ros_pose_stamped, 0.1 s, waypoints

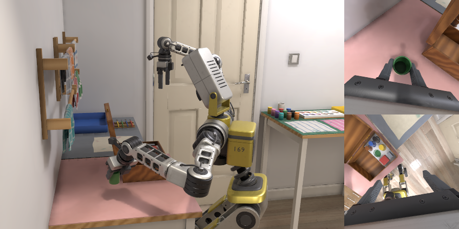R 357 -189 377, 0 0 -100, 0 -100 0, 110. L 398 345 96, 52 -38 -76, -59 -81 0, 43. Base. Camera -197 1631 716, 26 -93 -25, -96 -27 2
right_pose: {position: {x: 0.3565, y: -0.1891, z: 0.3768}, orientation: {x: -1.000, y: 0.000, z: 0.000, w: 0.000}}
right_gripper: {position: 0.1100}
left_pose: {position: {x: 0.3978, y: 0.3446, z: 0.0962}, orientation: {x: 0.893, y: -0.290, z: 0.327, w: 0.104}}
left_gripper: {position: 0.0426}
base: {forward: 0.0000, left: 0.0000, turn_left: 0.000}

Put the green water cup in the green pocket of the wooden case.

right_pose: {position: {x: 0.3562, y: -0.1895, z: 0.3771}, orientation: {x: -1.000, y: 0.000, z: 0.000, w: 0.000}}
left_pose: {position: {x: 0.3653, y: 0.2945, z: 0.1190}, orientation: {x: 0.860, y: -0.379, z: 0.314, w: 0.138}}
left_gripper: {position: 0.0386}
base: {forward: -0.0001, left: 0.0000, turn_left: 0.000}
